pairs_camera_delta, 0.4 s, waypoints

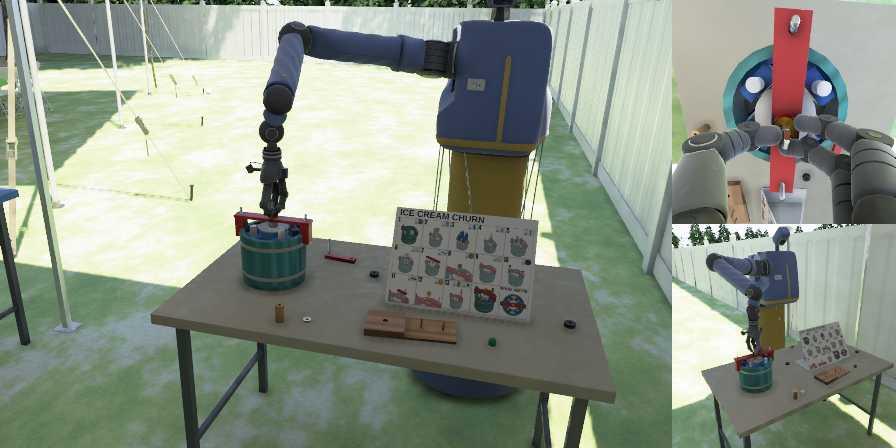R -199 -34 1794, -2 93 36, 28 -34 90, 4, tips 0 -14 155, 15 21 159, -15 4 155. Base. Camera 822, 1 -94 -35

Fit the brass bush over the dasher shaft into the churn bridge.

position x=+0 y=+4 z=+0 rotation rx=-0.1 ry=+0.0 rz=+0.0 grip=-4 thumb thumb_x=+0 thumb_y=+10 thumb_z=-5 index index_x=+0 index_y=-15 index_z=-7 middle middle_x=+0 middle_y=-5 middle_z=-2 | base forward=+0 left=+0 turn_left=+0.0
